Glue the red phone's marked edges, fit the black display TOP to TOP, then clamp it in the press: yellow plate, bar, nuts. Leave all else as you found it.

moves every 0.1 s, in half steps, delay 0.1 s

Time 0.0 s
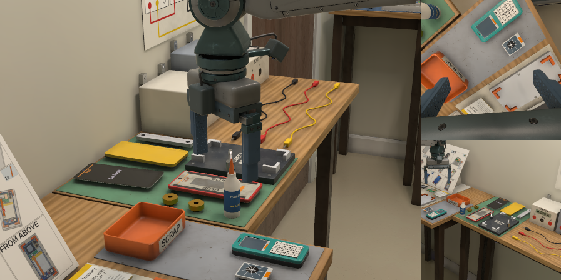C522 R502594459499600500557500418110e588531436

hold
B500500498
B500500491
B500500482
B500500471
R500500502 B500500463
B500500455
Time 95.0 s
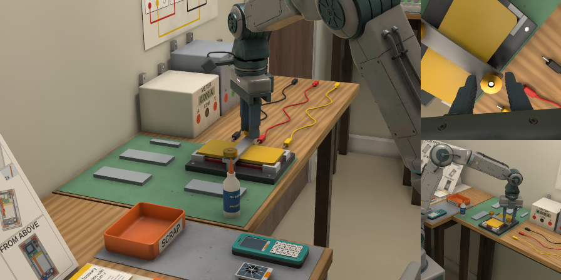C522 R517623563499600500450499586037e553540485

R500500500500382500500
R502500500500382500500
R500500500500380500500
R500498500500380500500
R500500502500380500500
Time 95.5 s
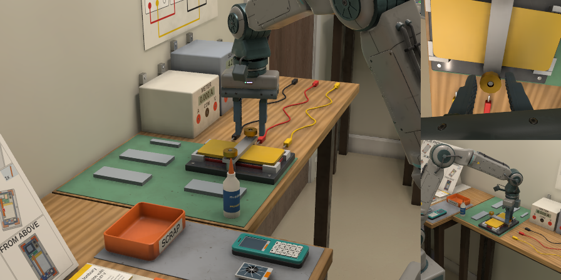C522 R517623562499600500400499508037e557539488

R500500500500380500500
R500500498500380500500
R500500500500382500500
R500500500500382500500
R500500500500380500500
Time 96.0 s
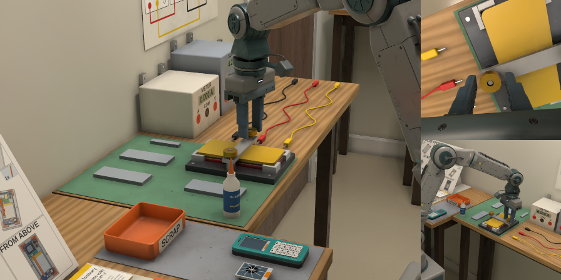C522 R517623563499600500455500411037e563538492

R500500500500380500500
R500500500500380500500
R500498500500380500500
R500498500500380500500
R500500500500382500500
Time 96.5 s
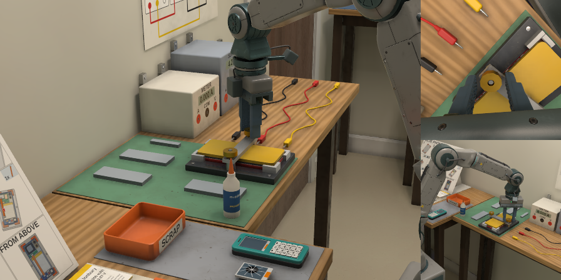C522 R517623563499600500557501418037e567537494

R500500500500382500500
R500500500500380500500e507500504
R500500500500380500500
R500500500500388500500
R502500500500428500500
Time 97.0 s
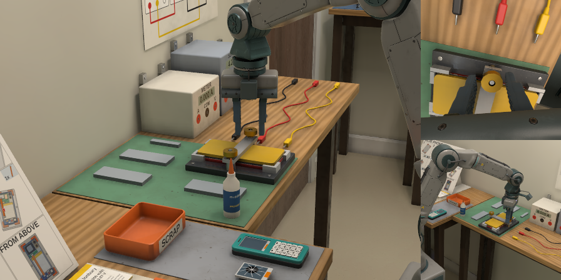C522 R517623562500600500600500500037e569538496

R500500500500472500500
hold
hold
R502500500500548500480
R500500500500596500500
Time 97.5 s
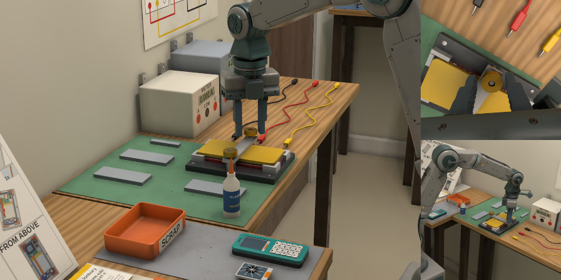C522 R517623563500600500598500519037e570538496

R500500500500618502500
R498500500500618502500
R498500500500620500500
R498500500500620500500
R498500500500620500500
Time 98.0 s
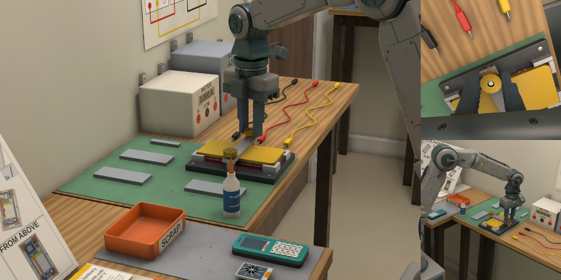C522 R518623563499600500557501418026e567538494

R498500500500620500500
R498500500500620500500
R498500500500620500500
R498500500500620500500
R498500500500618500500e478502487
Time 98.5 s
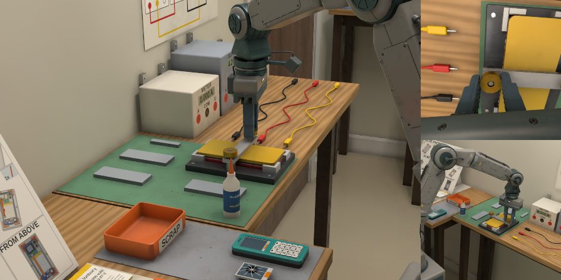C522 R518623562500600500454500411026e563538492

R498500500500618500500
R498500500500620500500
R498500502500620500500
R498500502500620500500
R498500502500620500500
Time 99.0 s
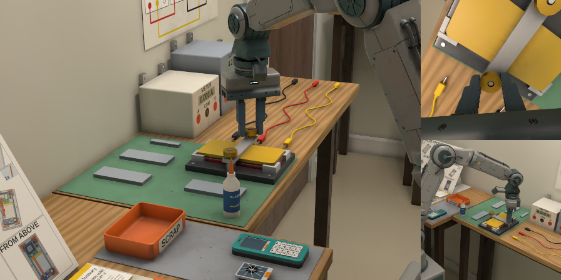C522 R517623562500600500400500497026e558539489

R498500502500620500500
R498500500500620500500
R500500500500620500500
R500500500500618500500e473510484
R500500500500618500500
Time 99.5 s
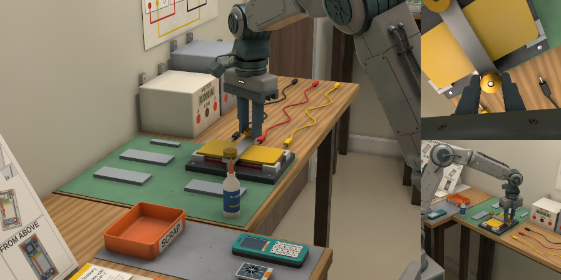C522 R517623563499600500441499581026e554540486

R500500500500620500500
R500500500500620500500
R500500500500620500500
R500500500500612500500
R498500500500572500500
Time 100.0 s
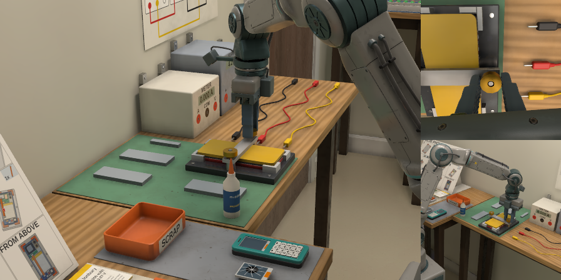C522 R517623563499600501551500586026e545544481

R498500498500528500500
hold
hold
R500500500498450500511
R500500500500402500500
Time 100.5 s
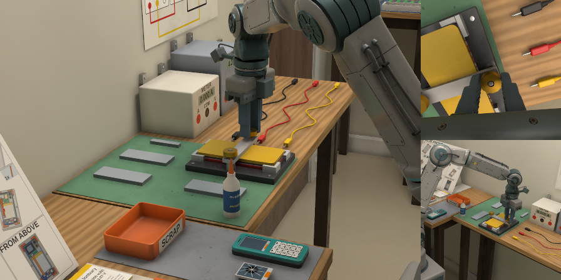C522 R517623563499600501559500580026e544544481

R500500500500380500500
R500500498500380500500
R500500500500380500500
R502498500500382500500
R500498500500382500500
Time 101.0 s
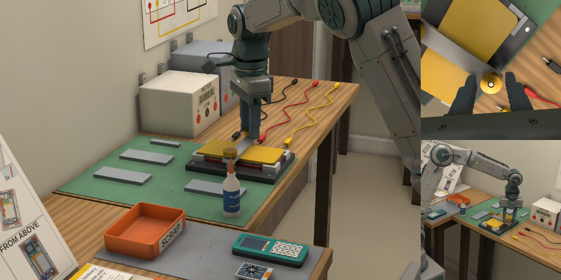C522 R517623562499600501459499591037e552541485

R500500500500380500500
R500500500500380500500
R500500500500380500500e514496509
R500500500500380500500
R500500500500380500500
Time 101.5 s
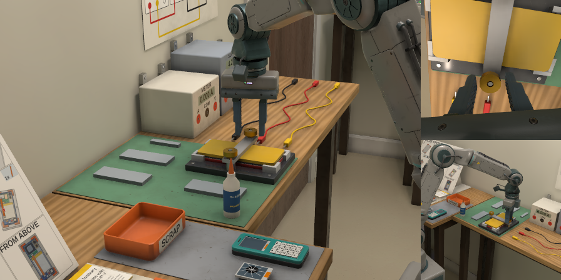C522 R517623562500600501400500496037e558539488

R502500500500382500500
R500500500500380500500
R500500500500380500500
R500500502500380500500
R500500500500380500500
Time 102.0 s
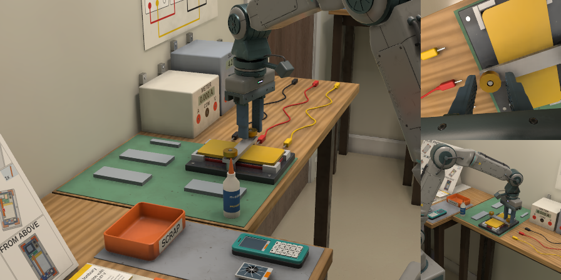C522 R517623562499600501446500416037e562538491

R500500500500380500500
R500498500500382500500
R500498500500382500500
R500500500500380500500
R500500500500380500500
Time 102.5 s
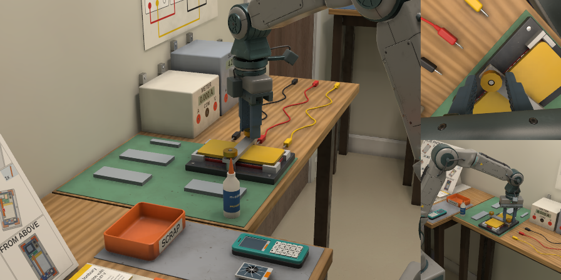C522 R517623563499600500548500412037e566538494

R500500500500380500500
R500500500500380500500
R500500500500380500500
R500500500500388500500
R500500498500428500500
